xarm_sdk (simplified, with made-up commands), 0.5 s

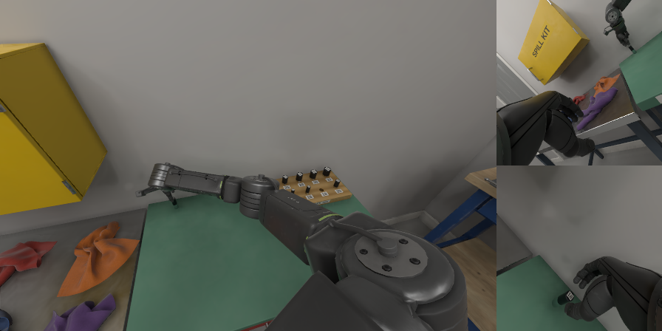R 684 -139 903, 0 0 -100, 95 -30 0, 32, tips 13 17 105, 20 62 105, 5 62 106, -8 34 55, -18 33 50. L 265 260 900, 50 0 -87, -87 0 -50, 39, tips 13 -14 105, 18 -66 105, 3 -65 105, -11 -65 102, -23 -67 92. Base. Head -40 40. Camera 118 -53 1463, 59 -49 -64, -64 -77 0
right.set_servo_cartesian([684.0, -139.4, 902.6, 179.8, 0.0, 72.5])
right.set_gripper_position(342)
right.move_thumb(12.5, 16.7, 104.7)
right.move_index(20.1, 61.5, 105.4)
right.move_middle(4.9, 61.8, 105.6)
right.move_ring(-8.2, 33.5, 55.4)
right.move_little(-18.2, 33.1, 49.7)
left.set_servo_cartesian([264.5, 260.1, 899.8, -150.2, 0.0, -90.2])
left.set_gripper_position(415)
left.move_thumb(12.6, -13.6, 104.7)
left.move_index(17.9, -65.7, 105.4)
left.move_middle(3.0, -65.4, 105.2)
left.move_ring(-10.8, -65.5, 102.5)
left.move_little(-22.9, -67.2, 92.0)
base.move(0.0, 0.0, 0.0)
head.move(-40.0, 39.9)

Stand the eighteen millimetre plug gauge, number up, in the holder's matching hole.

right.set_servo_cartesian([684.9, -140.6, 897.2, 179.8, 0.0, 72.5])
right.set_gripper_position(308)
right.move_thumb(12.5, 20.2, 104.2)
right.move_index(20.1, 59.5, 104.9)
right.move_middle(4.9, 59.8, 105.1)
right.move_ring(-8.1, 33.4, 55.0)
right.move_little(-17.9, 33.1, 49.0)
left.set_servo_cartesian([264.6, 260.3, 899.8, -150.2, 0.0, -90.2])
left.set_gripper_position(414)
left.move_thumb(12.7, -13.3, 104.7)
left.move_index(17.9, -65.8, 105.4)
left.move_middle(3.1, -65.7, 105.1)
left.move_little(-22.9, -67.3, 92.0)
base.move(0.0, 0.1, 0.0)
